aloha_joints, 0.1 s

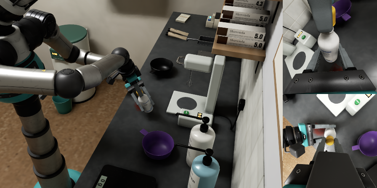R joints 87 -8 -100 74 -101 61 -134, 416 219 171, 22 30 -93, 66 -75 -9, 27. L joints -7 35 3 99 72 -46 109, 447 242 73, 69 -47 -55, -70 -62 -36, 45. Torso joints 407. Camera 714 -660 939, -24 73 -64, 95 31 0
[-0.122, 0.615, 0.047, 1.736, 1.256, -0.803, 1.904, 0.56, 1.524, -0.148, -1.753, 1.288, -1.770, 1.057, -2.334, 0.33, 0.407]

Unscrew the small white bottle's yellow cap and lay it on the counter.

[-0.120, 0.616, 0.044, 1.738, 1.247, -0.805, 1.915, 0.44, 1.533, -0.139, -1.747, 1.305, -1.766, 1.063, -2.327, 0.00, 0.407]
